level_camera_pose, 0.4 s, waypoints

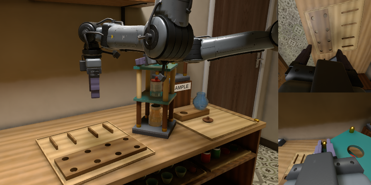R 6 140 1017, -66 25 71, 73 0 68, 16. L -163 219 795, 0 100 0, -27 0 96, 85. Base. Camera 1292, 0 27 96, 100 -1 0
R501535504434525571573500568016 L459555449500600500473500596085 B500500500

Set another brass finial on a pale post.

R502535504434526570573499568027 L459555449500600500474500597085
